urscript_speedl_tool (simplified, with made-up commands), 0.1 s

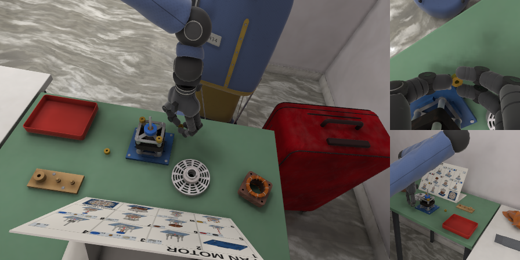R 34 651 490, 0 100 1, 77 0 -64, 5, tips 0 -15 158, 15 10 160, -15 14 161. Base. Camera 688, 11 80 59, 99 -13 0

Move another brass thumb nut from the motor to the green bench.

speedl(in_tool([0.017, 0.002, 0.083, 0.00, 0.00, 0.00]), a=5)
rq_move(255)
set_thumb([0.000, 0.000, 0.000])
set_index([0.000, 0.000, 0.000])
set_middle([0.000, 0.000, 0.000])
set_base([0.000, 0.000, 0.00])
